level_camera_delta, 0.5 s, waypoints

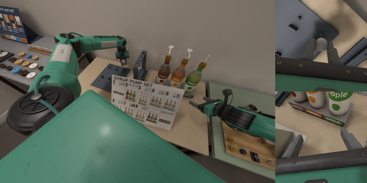R 364 514 297, -22 63 75, 96 0 28, 90. L -129 598 742, 1 100 0, 99 -1 10, 28. Base. Head 35 54. Camera 685, 0 82 58, 100 0 0

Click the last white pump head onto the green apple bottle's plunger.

R500499500500500500500 L541344481499500500472 B500500500
